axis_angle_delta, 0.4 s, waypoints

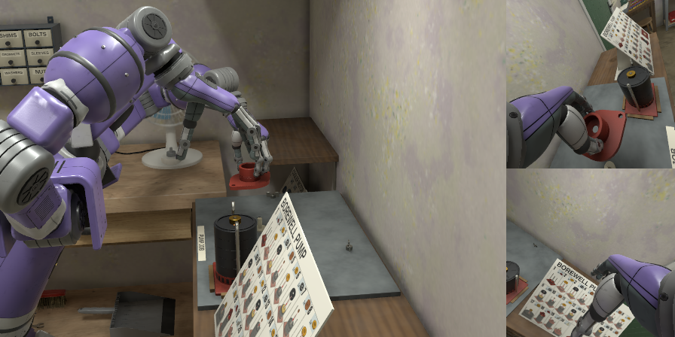R 379 -242 393, 0 0 -100, 100 0 0, 96, tips 15 -12 123, 21 106 124, 4 106 125, -13 107 122. L 471 198 207, 1 1 -100, -65 76 0, 45, tips 16 -15 125, 24 -76 126, 6 -76 125, -10 -43 56. Base. Camera 344 -1233 707, 9 94 -33, 99 -10 -3

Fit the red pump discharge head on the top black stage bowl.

right position: 0.0 -0.1 0.0; rotation: 0.98 0.01 -0.19 0.1
left position: -3.0 -10.7 1.3; rotation: -0.01 0.00 1.00 28.8; gripper: 3.0; thumb: 0.1 -2.2 -0.4; index: -0.2 1.2 -0.2; middle: 0.0 1.1 -0.3; ring: 0.0 0.1 0.0
base: 0.0 0.0 0.0
